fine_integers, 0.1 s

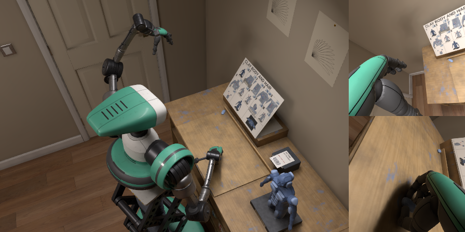R 423 -88 7, 21 -16 -97, 62 78 0, 7, tips 17 30 106, 18 62 108, 6 43 74, -10 40 66, -21 39 59. L 431 306 629, 0 0 -100, -100 0 0, 96, tips 15 12 123, 21 -106 124, 4 -106 125, -13 -107 122, -28 -104 102. Base. Camera -402 -818 1633, 41 54 -74, 73 -67 -9
42336,-8823,668,9526,27273,-1236,733,1727,3002,10630,1791,6150,10768,643,4318,7409,-1002,4025,6575,-2136,3939,5926,43109,30583,62884,22200,-22193,-21,9600,1504,1201,12308,2108,-10567,12423,399,-10620,12530,-1252,-10690,12154,-2812,-10439,10221,0,0,0

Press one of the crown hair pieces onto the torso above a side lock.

42304,-8887,517,9520,27285,-1266,0,1828,3465,10433,1892,5699,10561,643,4318,7164,-1002,4026,6329,-2087,3939,5619,43134,30550,62886,22201,-22193,-27,9600,1504,1201,12308,2108,-10566,12423,399,-10620,12530,-1252,-10691,12154,-2812,-10438,10221,10,1,-1
